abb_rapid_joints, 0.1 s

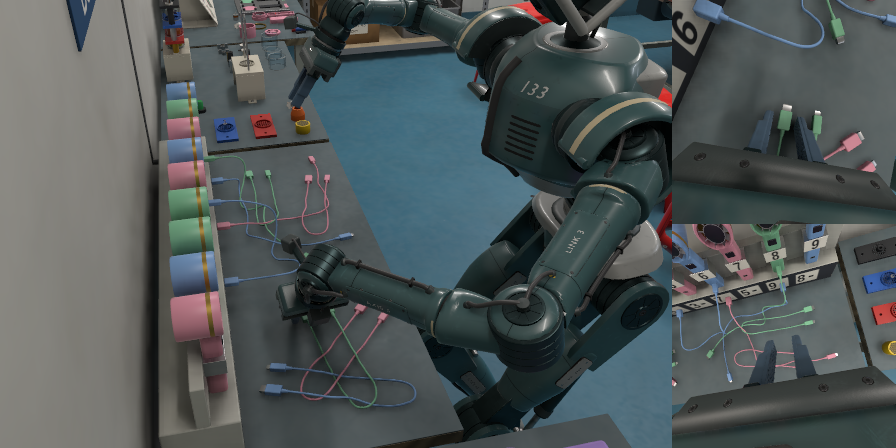R joints 65 83 -49 126 76 -82 42, 435 -349 220, 52 0 -86, 0 -100 0, 23. L joints 66 40 -81 89 92 -59 -41, 501 93 15, 6 -51 -86, -99 -12 0, 31. Torso joints 316. Base. Camera 627 926 791, -17 -80 -57, -98 22 -1
T_ROB_R: MoveAbsJ [64.8,82.7,-48.9,126.5,76.1,-81.6,42.3], vmax, fine, tool0;
T_ROB_R: g_MoveTo 23.4;
T_ROB_L: MoveAbsJ [66.4,39.7,-80.9,89.5,91.7,-58.9,-40.5], vmax, fine, tool0;
T_ROB_L: g_MoveTo 30.6;
Set_torso [316.0];
Set_base [0.0,0.0,0.0];

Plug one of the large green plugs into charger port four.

T_ROB_L: MoveAbsJ [66.3,39.7,-81.0,89.5,91.6,-58.9,-40.5], vmax, fine, tool0;
T_ROB_L: g_MoveTo 1.8;
